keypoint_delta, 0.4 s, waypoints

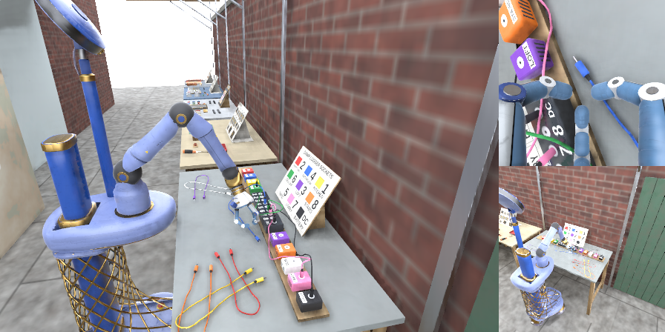R 3 725 1087, 38 83 -42, -54 56 62, 25, tips 0 -21 133, 18 10 132, -18 10 132. Base. Camera 1618, -1 38 92, 100 2 0

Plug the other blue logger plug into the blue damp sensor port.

R519549476502497497498503502t500502500i499500500m500500500 B500500500
